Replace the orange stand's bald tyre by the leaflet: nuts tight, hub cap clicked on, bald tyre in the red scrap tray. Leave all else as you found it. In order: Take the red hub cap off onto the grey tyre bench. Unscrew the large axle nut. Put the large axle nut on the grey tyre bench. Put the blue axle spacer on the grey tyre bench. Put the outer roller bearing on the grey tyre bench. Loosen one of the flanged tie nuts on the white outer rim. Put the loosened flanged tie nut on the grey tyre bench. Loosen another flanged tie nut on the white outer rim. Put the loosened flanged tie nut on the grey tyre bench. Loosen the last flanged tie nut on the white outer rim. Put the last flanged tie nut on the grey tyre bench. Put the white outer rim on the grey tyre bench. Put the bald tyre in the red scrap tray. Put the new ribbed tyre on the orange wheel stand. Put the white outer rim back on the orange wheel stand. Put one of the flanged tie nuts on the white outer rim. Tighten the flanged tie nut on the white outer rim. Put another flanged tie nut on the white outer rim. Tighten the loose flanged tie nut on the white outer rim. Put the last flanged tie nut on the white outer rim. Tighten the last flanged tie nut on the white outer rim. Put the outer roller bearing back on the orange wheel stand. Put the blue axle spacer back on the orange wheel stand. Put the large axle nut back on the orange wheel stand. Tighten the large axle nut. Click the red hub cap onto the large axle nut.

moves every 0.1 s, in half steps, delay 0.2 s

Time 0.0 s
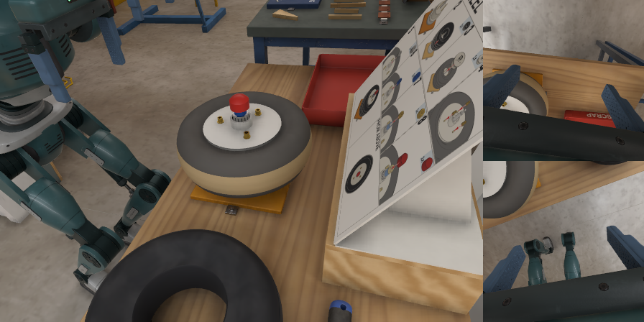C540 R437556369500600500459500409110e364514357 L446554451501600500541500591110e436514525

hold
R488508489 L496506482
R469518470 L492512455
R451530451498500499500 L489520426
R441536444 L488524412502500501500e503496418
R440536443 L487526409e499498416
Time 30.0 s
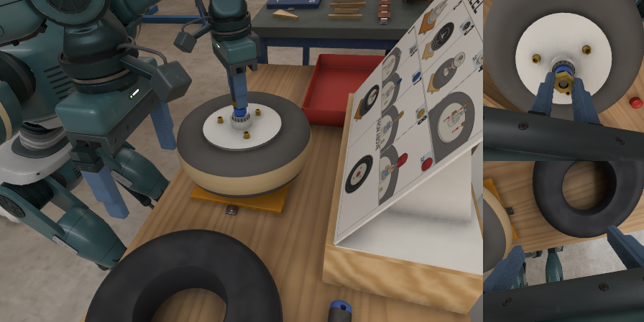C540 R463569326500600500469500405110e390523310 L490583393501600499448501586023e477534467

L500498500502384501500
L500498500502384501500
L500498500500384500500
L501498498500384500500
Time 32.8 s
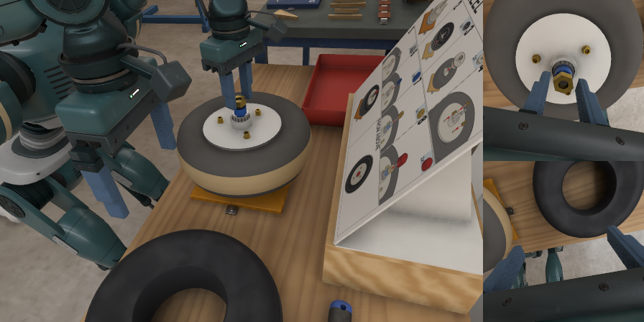C540 R463569326500600500469500405110e390523310 L490583392500600500420500440035e473526466

L500500500500618500500
L500500500500616500500
L500500500500616500500e506514501
L500500500500616500500
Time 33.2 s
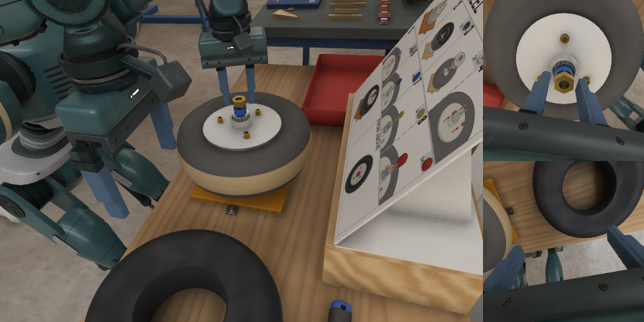C540 R463569326500600500469500405110e390523310 L490583392500600500402500520035e475530466

L500500500500616500500
L500500500500616500500
L500502500500616500500
L500500500500616500500
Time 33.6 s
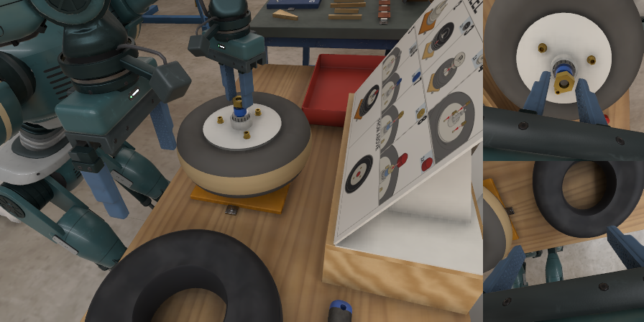C540 R463569326500600500469500405110e390523310 L490583393501600500449500586035e477534466

L500500500500616500500e504510500
L500500500500616500500
L500500500500616500500
L500500500500616500500
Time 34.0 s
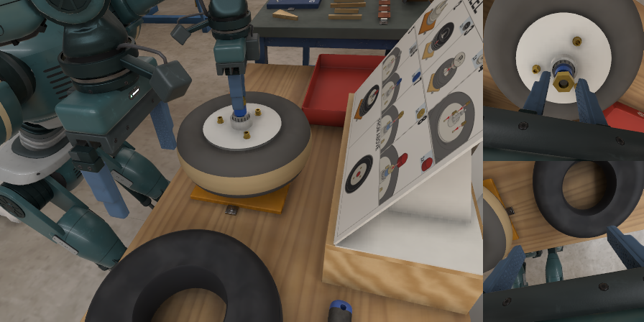C540 R463569326500600500469500405110e390523310 L490583393500600500519500598035e478536466

L500500500500616500500
L500500500500610500465
L500500500500570500500
L498502499500530500500
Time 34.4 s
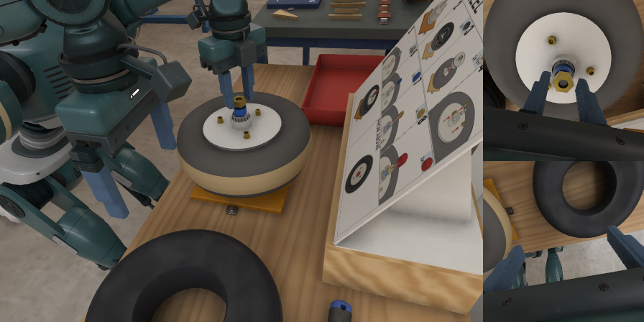C540 R463569326500600500469500405110e390523310 L490583393500600500590500544035e479540466

hold
hold
hold
hold
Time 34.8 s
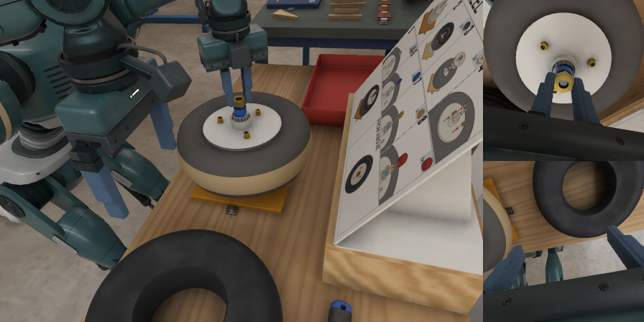C540 R463569326500600500469500405110e390523310 L490583393500600500595500532023e479541466

L500500500500462500500e497490501
L500500500500422500500
L500500500500396500500
L500500500500388500500
L500500500500384500500
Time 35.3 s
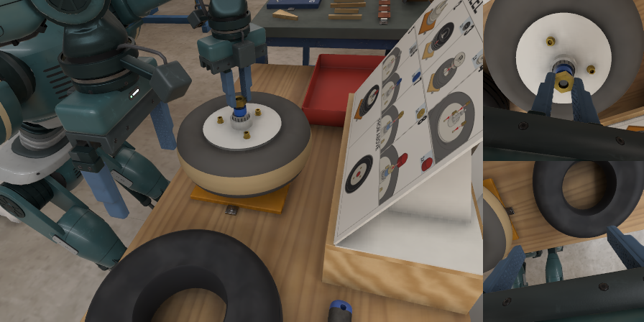C540 R463569326500600500469500405110e390523310 L490583393500600500578500563023e479539466

L500498500500384500500e493482501
L500498500500384500500
L500498500500384500500
L500498500500384500500
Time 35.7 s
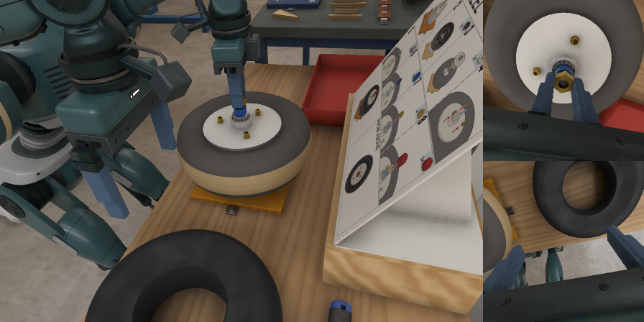C540 R463569326500600500469500405110e390523310 L490583393501600500496500600023e477536466

L500498500500384500500
L500498500499382502500e491476500
L500498500499382502500
L500498500500384500500
